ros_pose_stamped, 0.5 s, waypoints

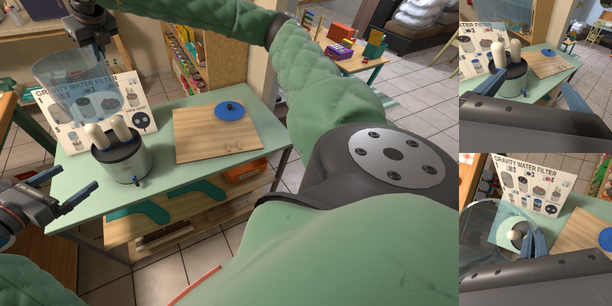R 805 -203 462, 47 8 -88, 17 -99 1, 5. L 591 35 294, 38 -88 -29, -92 -38 -7, 110. Base. Camera 115 -57 732, 44 -45 -78, -71 -70 0
right_pose: {position: {x: 0.8055, y: -0.2035, z: 0.4625}, orientation: {x: -0.966, y: -0.084, z: -0.243, w: 0.018}}
right_gripper: {position: 0.0049}
left_pose: {position: {x: 0.5910, y: 0.0353, z: 0.2943}, orientation: {x: 0.658, y: -0.462, z: 0.508, w: 0.308}}
left_gripper: {position: 0.1100}
base: {forward: 0.0000, left: 0.0000, turn_left: 0.000}

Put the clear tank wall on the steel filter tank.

right_pose: {position: {x: 0.8046, y: -0.1951, z: 0.3493}, orientation: {x: -0.967, y: -0.083, z: -0.237, w: 0.050}}
right_gripper: {position: 0.0000}
left_pose: {position: {x: 0.5912, y: 0.0342, z: 0.2946}, orientation: {x: 0.658, y: -0.463, z: 0.508, w: 0.308}}
base: {forward: -0.0001, left: 0.0000, turn_left: 0.000}
